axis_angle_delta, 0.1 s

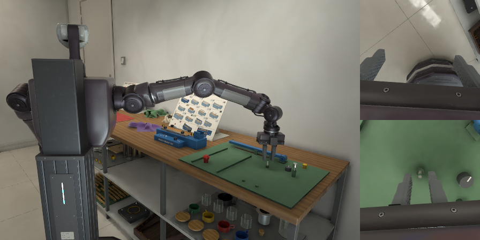R 46 -837 815, 0 0 -100, -7 -100 0, 26. L 554 185 648, 0 0 -100, 0 -100 0, 110. Base. Camera -956 -354 1237, 97 -7 -23, -7 -100 2

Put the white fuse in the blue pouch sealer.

right position: 0.0 0.1 -1.2; rotation: -0.88 -0.48 -0.07 0.2
left position: 0.0 0.0 0.0; rotation: -0.25 -0.97 0.04 0.1
